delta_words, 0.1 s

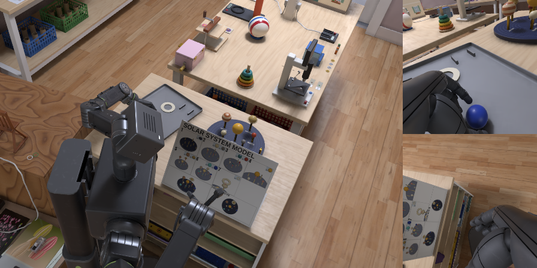R 87 985 613, -27 47 84, 53 80 -28, 81, tips 13 -10 103, 18 89 104, 3 90 105, -11 90 102, -24 88 86. L -109 1419 1363, 31 87 -37, -78 0 -63, 28, tips 13 -12 104, 13 -67 105, 5 -37 62, -8 -34 56, -18 -33 50. Base. Camera 1444, 7 74 67, 100 -10 0

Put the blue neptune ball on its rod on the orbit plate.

R right 0 tipaway 0t500500500i500500500m500500500r500500500l500500500 L right 0 close 3t500496500i500502500m500500500r500500499l500500500 B500500500
